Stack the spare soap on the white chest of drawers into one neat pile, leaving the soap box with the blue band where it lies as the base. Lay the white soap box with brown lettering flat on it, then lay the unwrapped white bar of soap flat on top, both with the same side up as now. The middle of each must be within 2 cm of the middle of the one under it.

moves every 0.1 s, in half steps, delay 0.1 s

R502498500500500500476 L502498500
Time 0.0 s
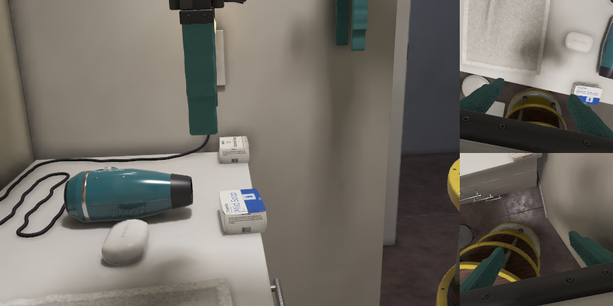C517 R554523498500600500497500600110e629421466 L490527377500600500497500600110e575438365

R492504492 L504498488
R475510481 L503498472
R461516473502508502500 L502500452
R453520474502520504500 L504500434
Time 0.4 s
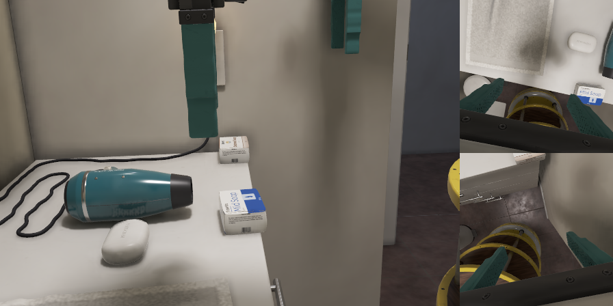C517 R549524495500600500498500600092e626422467 L490527373500600500497500600110e575437364

R453522480504528506500 L505498426
R459520488504534506500 L505498428
R466518491504534506500 L506498438
R466518495504534506500 L504498452
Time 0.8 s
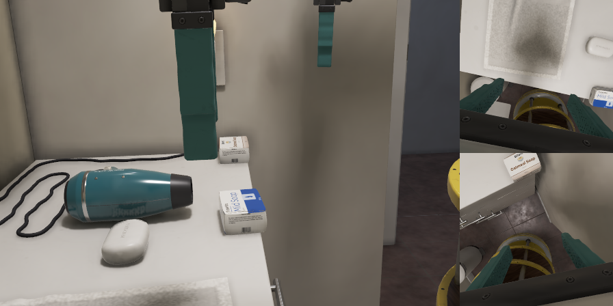C517 R539529492497600503521497598086e619422469 L490527357500600500497500600110e576438359

R466518497504534506500 L503498470
R466518501504534506500
R466518501504534506500
R464518503506534506500
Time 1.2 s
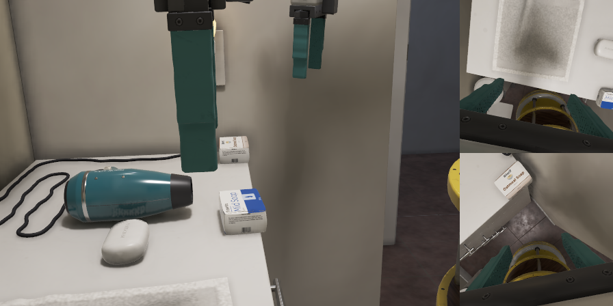C517 R531534492495600508546495589086e612424471 L490527352500600500497500600110e576438356

R466520505506534506500
R466520507504534506500
R468518509504534506500
R468520509506534506500
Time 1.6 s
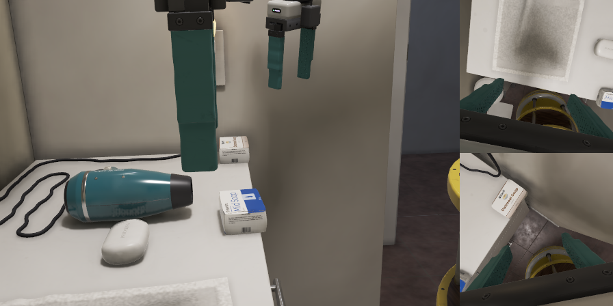C517 R523538493494599513568494573086e603426472 L490527352500600500497500600110e576438356

R468520509506534506500
R468520509504534506500
R468520509504534506500
R468520509504534506500
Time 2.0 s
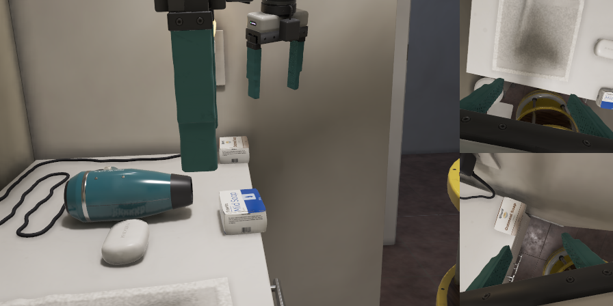C517 R515543495495598519585495552086e594429473 L490527352500600500497500600110e576438356

R468520509506534506500
R470520509506534506500
R470520507504534508500
R470522507504534508500
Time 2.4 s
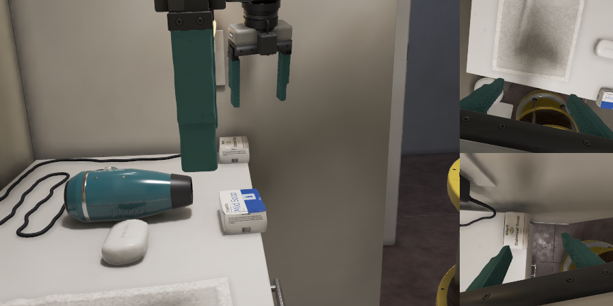C517 R508548497497597524596497528086e585433472 L490527352500600500497500600110e576438356

R468524507504532506500
R464526505504526504500
R468528505504518502500
R472526503502508502500
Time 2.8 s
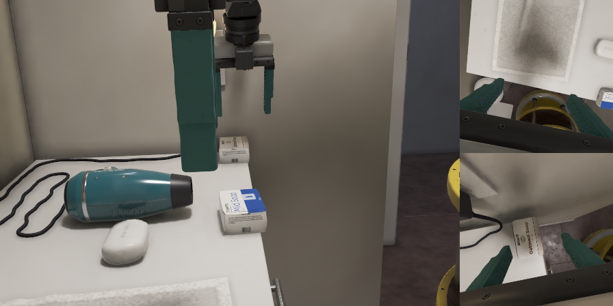C517 R500554498499596527600499505086e575438470 L490527352500600500497500600110e576438356

R482516503
R494506500
hold
hold
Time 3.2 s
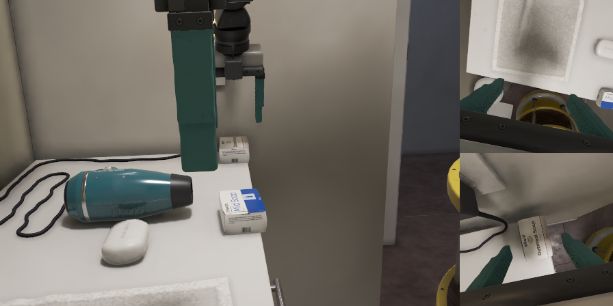C517 R497557499499596528600500503086e569442469 L491527352500600500497500600110e577438356

hold
hold
hold
R504496500 L504498498
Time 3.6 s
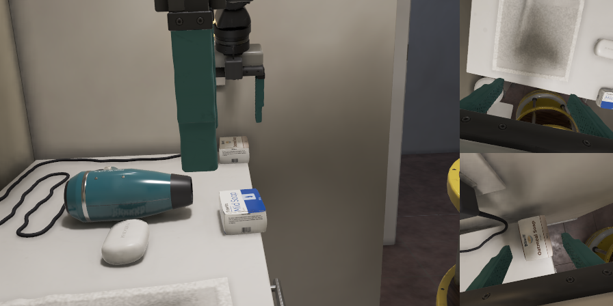C517 R497557499499596528600500503086e570442469 L490527352500600500497500600110e576438356

hold
L504498500
hold
hold
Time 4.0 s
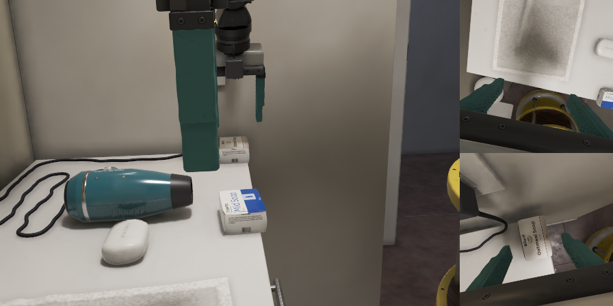C517 R497557499499596528600500503086e570441469 L491527352500600500497500600110e577438356

R500514504
R498532508500502500497e478520511
R498544512
R498550512
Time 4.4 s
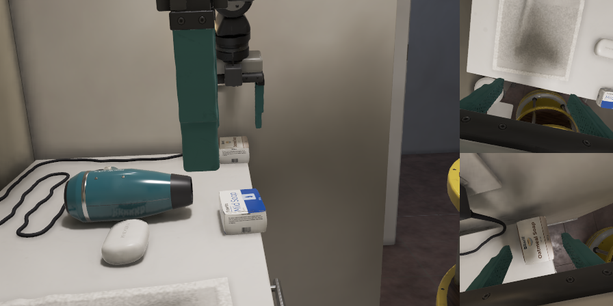C517 R496562500500596528600500503086e568443470 L491527352500600500497500600110e577438356

R500548510
R502544508
R502534506500500500497
R502524504
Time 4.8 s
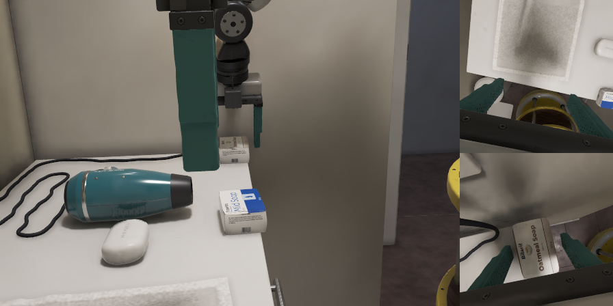C517 R496573502500596528600500502080e562448472 L491527352500600500497500600110e577438356

R502512500500500502497
R502502500
R502498500500500500497
hold
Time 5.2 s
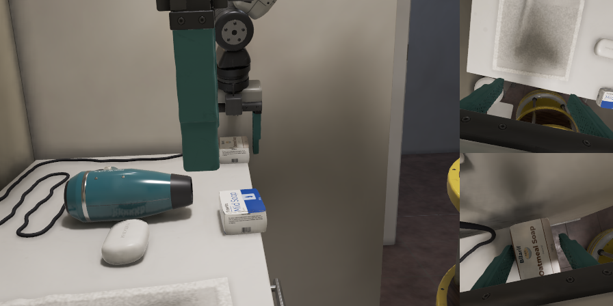C517 R496575503499596528600500502074e561450472 L491527352500600500497500600110e577438356

R502498498500500500497
hold
R502498500500500500497
hold
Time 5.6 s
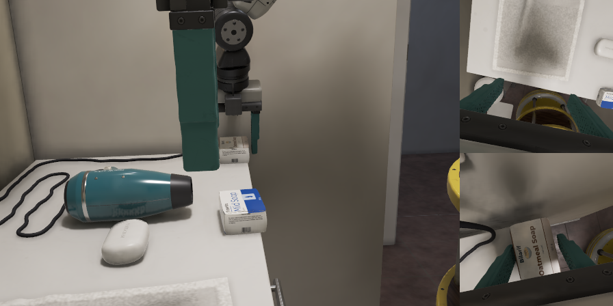C517 R496575503500596528600500502068e561450472 L491527352500600500497500600110e577438356

R502498500500500500497
hold
R502498498500500500497
hold
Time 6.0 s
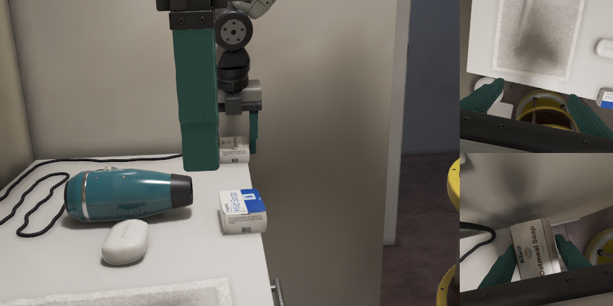C517 R496575503500596527600500502062e561450472 L491527352500600500497500600110e577438356

R502500500500500500497
hold
R502500500500500502497
hold
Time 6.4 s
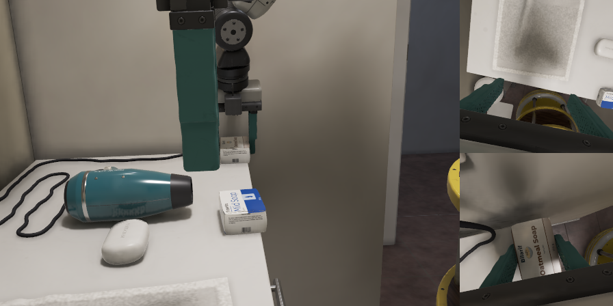C517 R496575503500596527600500502062e561450472 L491527352500600500497500600110e577438356

R502500500500500500500
hold
hold
R502478498
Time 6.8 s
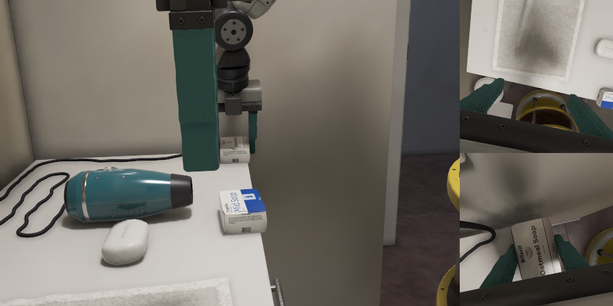C517 R496575503500596527600500502062e561450472 L491527352500600500497500600110e577438356

R502454490
R503436466
R504432440500498500500
R503448416500496500500
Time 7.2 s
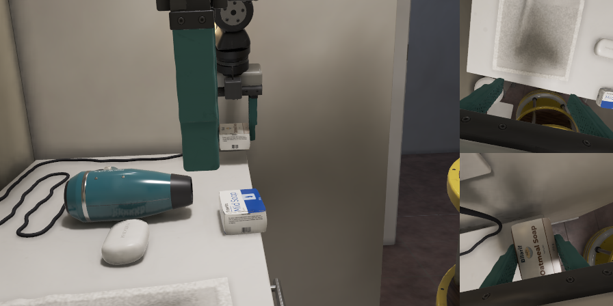C517 R496565497499596527600500503062e565445470 L491527352500600500497500600110e577438356

R504468404500496500500
R506482398500496500500e503492464
R506488396500496500500e499496464
R504490396500494500500e494500460
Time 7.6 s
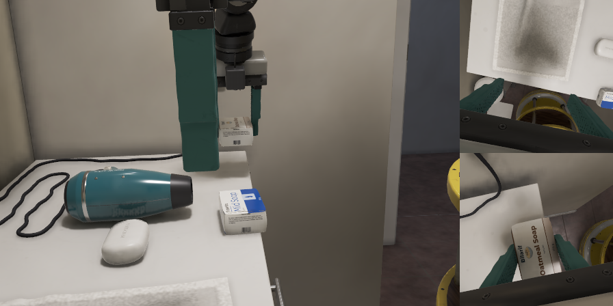C517 R497558476498596527600500506062e569440462 L491527352500600500497500600110e577438356

R504492394
R506492394500496500500
R506492396500494500500
R506496396
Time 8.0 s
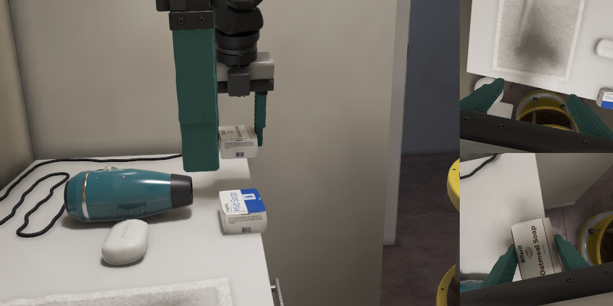C517 R497557452497596528600500510062e569440452 L491527351500600500497500600110e577438356

R504500398500496500500
R505504408
R505510420498496500500
R504514442498498500500
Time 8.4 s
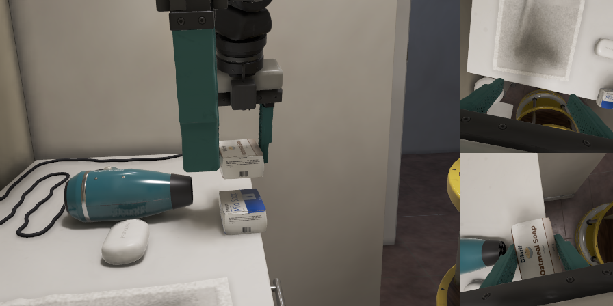C517 R498557430496596528599500512062e568441441 L491527351500600500497500600110e577438356

R505516464
R503510484
R502502496
Re492506506
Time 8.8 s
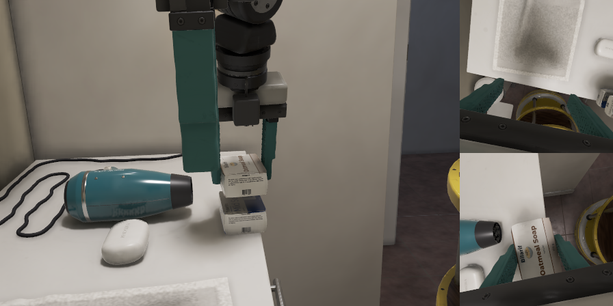C517 R498560423496596527599500513062e566444436 L491527351500600500497500600110e577438356

hold
hold
R502508502
R502518502
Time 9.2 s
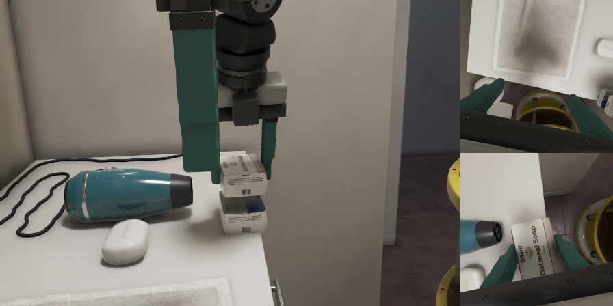C517 R498561423496596527599500513062e565444437 L491527351500600500497500600110e577438356

R502522502
R502518500
R502514500
R502508502
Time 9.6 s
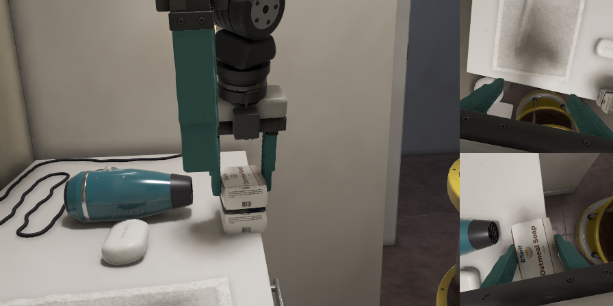C517 R498565423497596527599500513062e564445436 L491527351500600500497500600110e577438356

R502502502
hold
hold
R502500500500500500525
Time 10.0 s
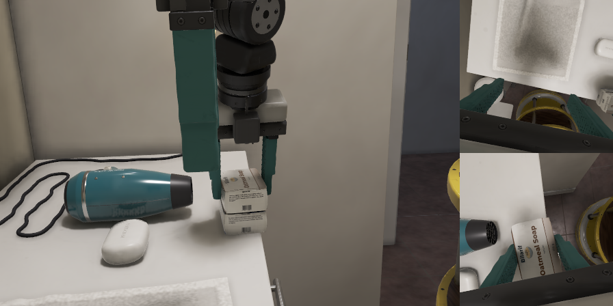C517 R498566423496596527599500513062e563446436 L491527351500600500497500600110e577438356

hold
hold
R502498502
hold
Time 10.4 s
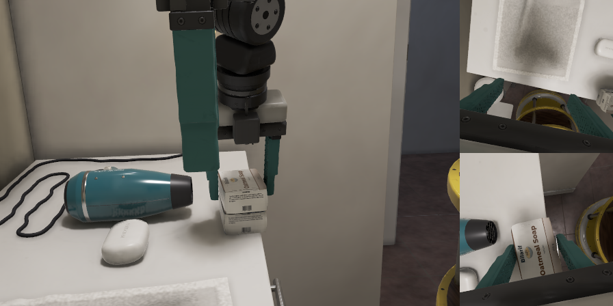C517 R498566423497596527599500513080e563446436 L491527351500600500497500600110e577438356

hold
hold
hold
R500476500
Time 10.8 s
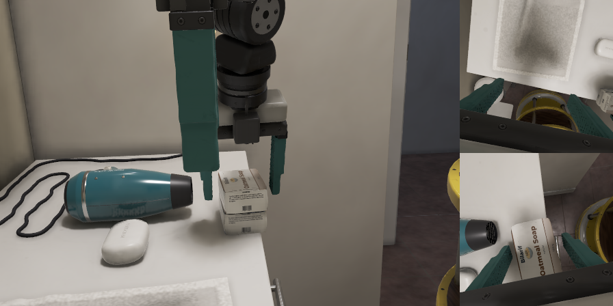C517 R498566423497596527599500513087e563446436 L491527351500600500497500600110e577438356

R494454496
R475446487496502500500
R455448476490504498494
R433466465484506499500
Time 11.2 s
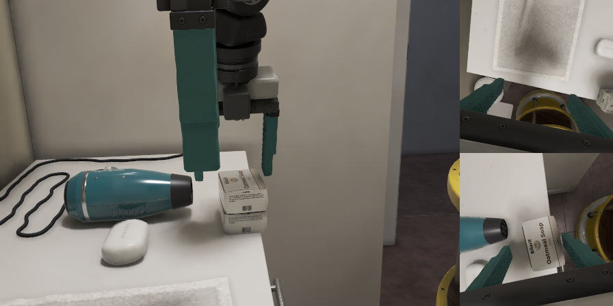C517 R494557421497597525599500512087e564445437 L491527351500600500497500600110e577438356

R416486455480508499500
R410502449478508499500
R410512449476506499500
R418514457480506501500
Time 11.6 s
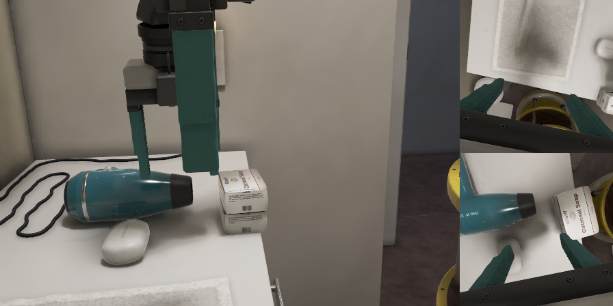C517 R475555410500599510600500506081e554455436 L491527351500600500497500600110e577438356

R431514465484506501500
R449516472
R467516481496502502500
R486508491498500502500
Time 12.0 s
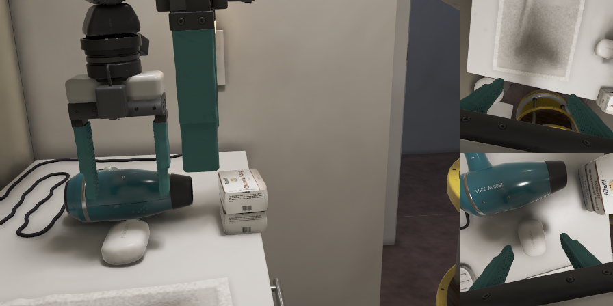C517 R461558403501600501600499503081e543472434 L491527351500600500497500600110e577437356

hold
R500498502
hold
hold
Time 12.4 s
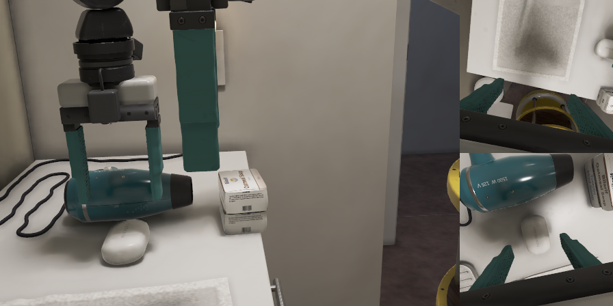C517 R459559402500600500600500503081e541475432 L491527351500600500497500600110e577437356

hold
hold
R504514502
R504532502500502500494
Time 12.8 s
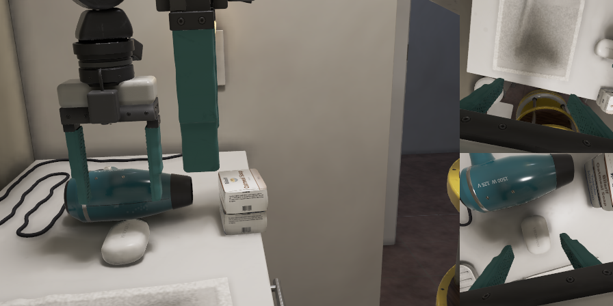C517 R459559402500600500600500503081e541475432 L491527351500600500497500600110e577438356

R502544504
R502546504e486524507
R504546502
R502542502500500502494
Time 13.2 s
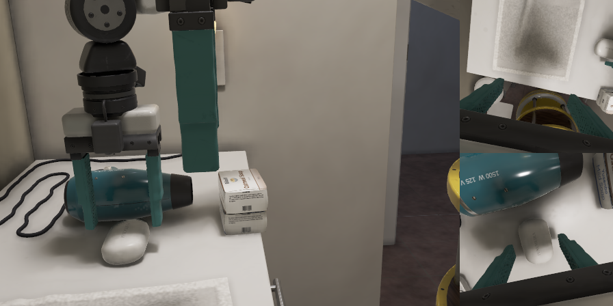C517 R460569403500600500600500502075e540478433 L491527351500600500497500600110e577438356

R502534500
R502522502498500500496
R502510502
hold
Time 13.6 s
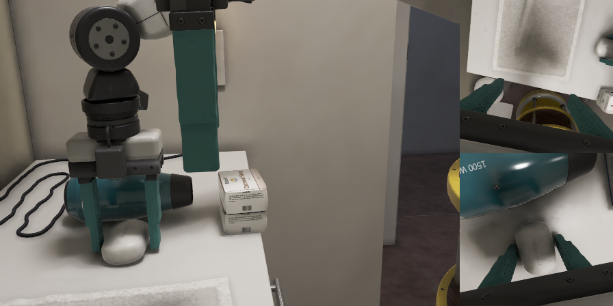C517 R459576403500600500600500502065e538481433 L491527351500600500497500600110e577437356

hold
R502498500500500500494
hold
R504498502500500500494
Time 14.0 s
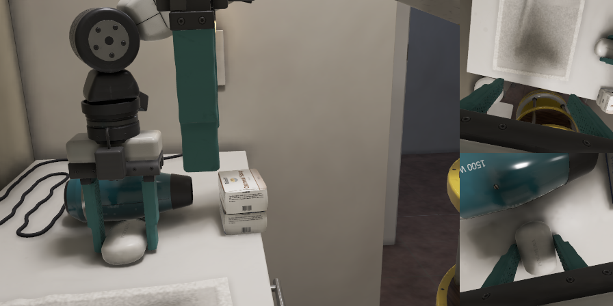C517 R459576403500600500600500502059e538481433 L491527351500600500497500600110e577437356

R504498502
R502498502500500500494
hold
R502498502500500502494
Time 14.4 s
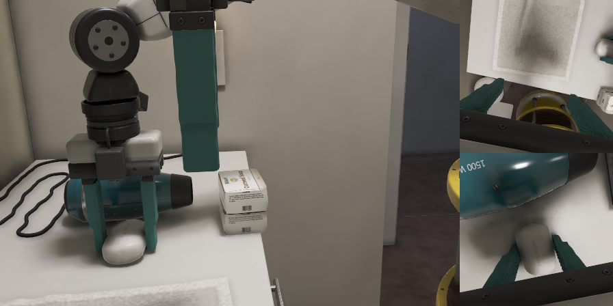C517 R459576403500600500600500502055e538481433 L491527351500600500497500600110e577437356

hold
R504498502500500500500
R502496500
R502480500
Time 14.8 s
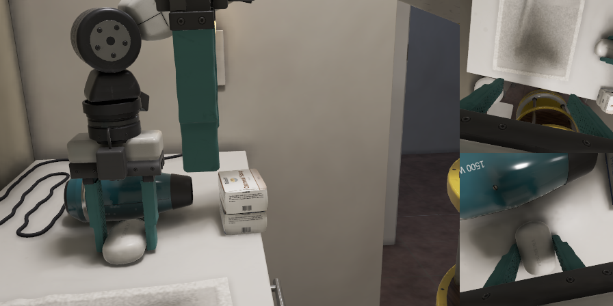C517 R460576403500600500600500502055e539481433 L491527351500600500497500600110e577437356

R504458500
R504432502
R504414504500498500500
R512408508500496500500
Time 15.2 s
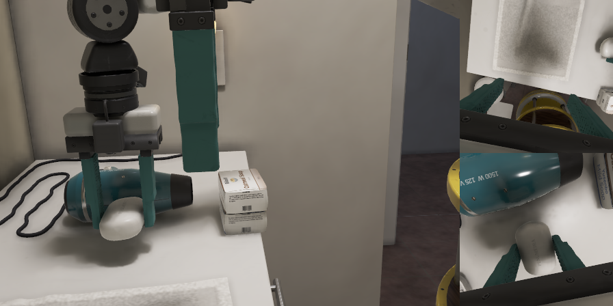C517 R460565403500600500600500502055e540477433 L491527351500600500497500600110e577437356

R522408511500496500500
R537412519500496500500
R551422526500494498500
R563438534
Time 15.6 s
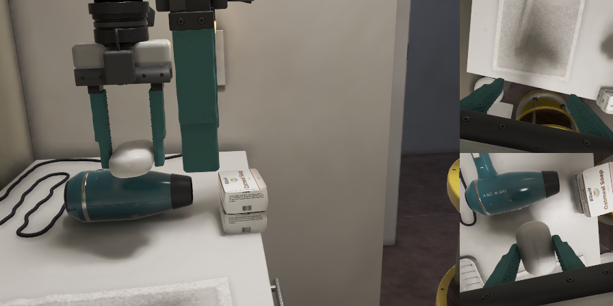C517 R465546406499600500600501506055e546465436 L491527351500600500497500600110e577438356

R574454539500496498500e552430544
R582474543500494500500e556434546
R584492543e556442540
R580516539500496498500
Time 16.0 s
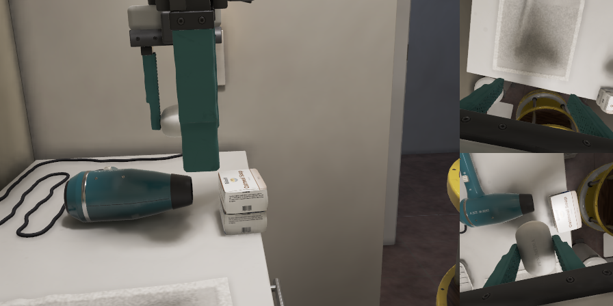C517 R482538414499600500600501510055e560448446 L491527351500600500497500600110e577438356

R571538535500494498500
R555550530
R539552521
R527544513
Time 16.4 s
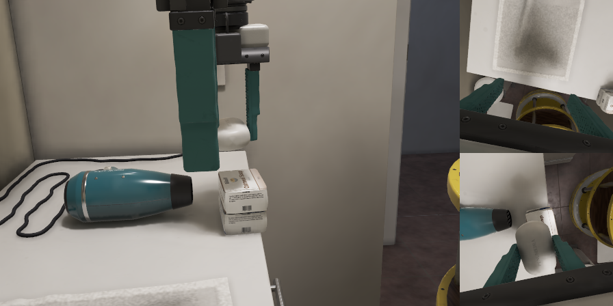C517 R496547421500600500599500513055e569440452 L491527351500600500497500600110e577438356

R516530509
R508514506
R504504502
hold
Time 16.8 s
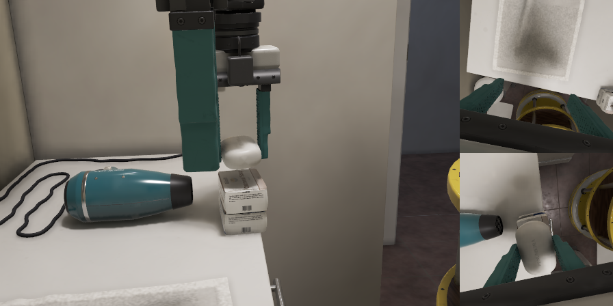C517 R498553423500600500599500513055e569440452 L491527351500600500497500600110e577438356

hold
R502508502500498500500
R502518502
R502522500
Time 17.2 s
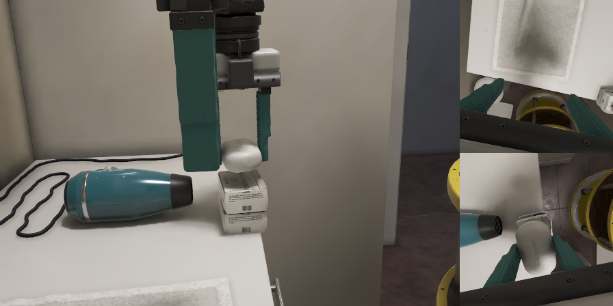C517 R498555423501600500599500513055e568440452 L491527351500600500497500600110e577438356

R502520500502500502500
R504514502
R502510500
R502504500
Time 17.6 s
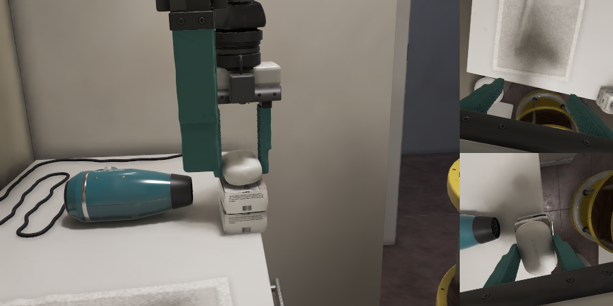C517 R498559423500600501599500513055e567442451 L491527351500600500497500600110e577438356

hold
hold
R502498500500500500526
hold
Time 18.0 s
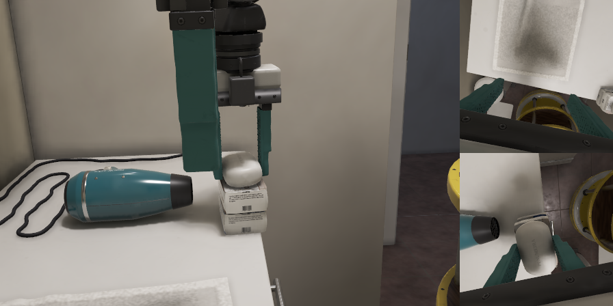C517 R498559423500600501599500513055e566442451 L491527351500600500497500600110e577438356

hold
hold
hold
hold
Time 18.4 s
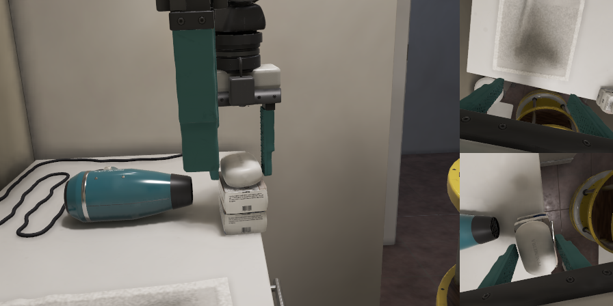C517 R498559423500600501599500513075e566442451 L491527351500600500497500600110e577438356

hold
hold
R502488502
R502470502
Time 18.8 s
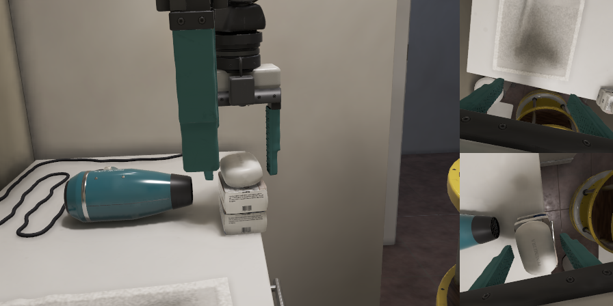C517 R498559423500600501599500513081e566442451 L491527351500600500497500600110e577438356

R508446502
R516424501
R530416507
R550422512
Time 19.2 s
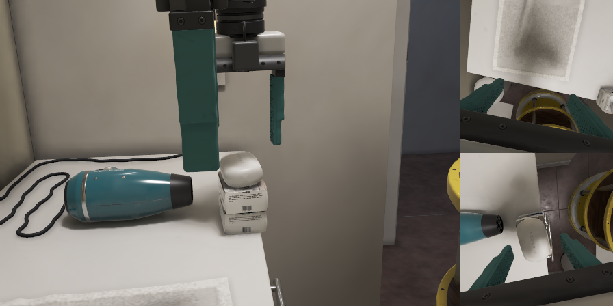C517 R501546423500600501599500513081e572438452 L491527351500600500497500600110e577438356

R565436516
R571448515
R565462516
R553472514
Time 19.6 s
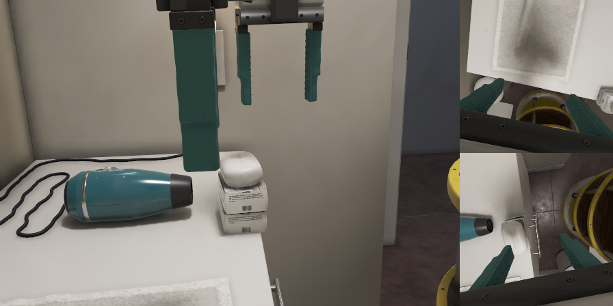C517 R514532426499600501599501513081e588429456 L491527351500600500497500600110e577438356

R536482509
R516490503
hold
hold
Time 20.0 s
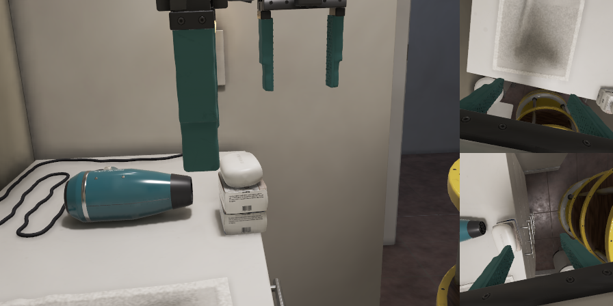C517 R520529428500600501599500513081e596426458 L491527351500600500497500600110e577438356

R502500500
hold
hold
hold
